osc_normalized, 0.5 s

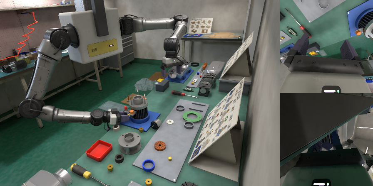R 295 -56 33, 41 88 -25, -91 42 0, 31. L 400 250 233, 0 0 -100, -38 -92 0, 94. Base. Camera 1029 -589 637, -66 60 -45, 70 71 -8

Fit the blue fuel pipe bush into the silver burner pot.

[-0.003, 0.002, 0.000, 0.000, 0.000, 0.000, 1.00, 0.000, 0.000, 0.000, 0.000, 0.000, 0.000, -1.00, 0.000, 0.000, 0.000]
